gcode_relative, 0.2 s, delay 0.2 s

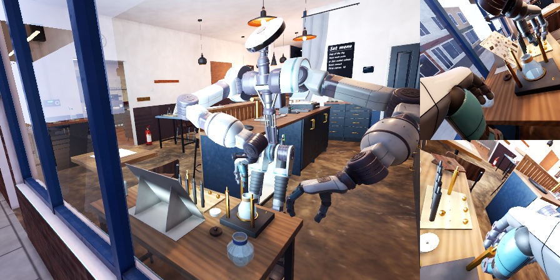R 437 86 879, -3 -2 -100, -59 -80 3, 21, tips 21 37 153, 34 78 155, 9 79 155. L 569 432 891, 13 -23 -96, -47 84 -26, 68, tips 21 -14 153, 34 -102 155, 9 -102 154. Base. Camera 1310 658 1338, -73 -65 -22, -65 76 -6

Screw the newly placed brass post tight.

T1 G91 G1 X0.0 Y0.0 Z0.0 A0.0 B0.0 C0.0 S8.3
T1 M100 (thumb) 0.1 1.4 0.0
T1 M100 (index) 0.0 -2.5 0.1
T1 M100 (middle) 0.0 -3.1 0.1
T2 G91 G1 X0.0 Y0.0 Z0.0 A0.0 B0.0 C0.0 S67.9
